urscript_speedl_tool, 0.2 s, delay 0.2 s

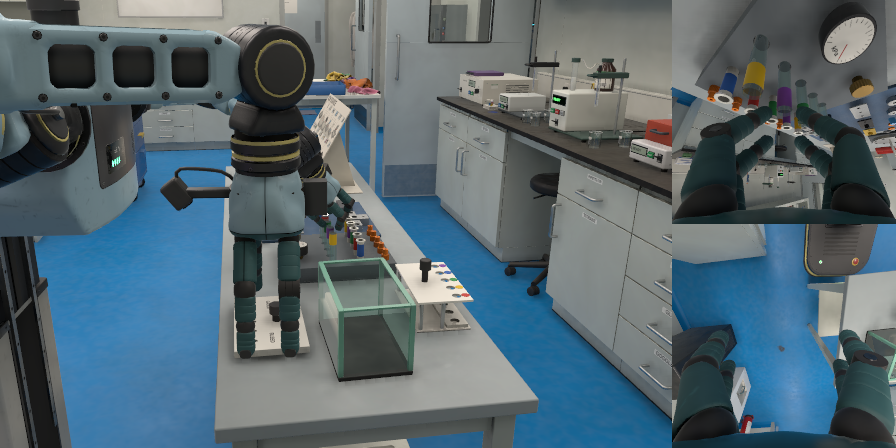R -61 261 533, 0 100 0, -6 0 100, 112, tips 19 -66 131, 19 66 131, -19 66 131, -19 -66 131. L -4 421 1298, 31 81 51, -86 0 52, 24, tips 19 20 131, 19 -20 131, -19 -20 131, -19 20 131. Base. Camera 540, 0 32 95, 100 0 0

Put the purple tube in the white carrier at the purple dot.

speedl(in_tool([0.000, 0.000, 0.000, 0.00, 0.00, 0.00]), a=5) # right
rq_move(0) # right
set_thumb([0.000, 0.000, 0.000]) # right
set_index([0.000, 0.000, 0.000]) # right
set_middle([0.000, 0.000, 0.000]) # right
set_ring([0.000, 0.000, 0.000]) # right
speedl(in_tool([0.003, 0.002, 0.002, 0.00, 0.00, 0.00]), a=5) # left
rq_move(202) # left
set_thumb([0.000, 0.000, 0.000]) # left
set_index([0.000, 0.000, 0.000]) # left
set_middle([0.000, 0.000, 0.000]) # left
set_ring([0.000, 0.000, 0.000]) # left
set_base([0.000, 0.000, 0.00])
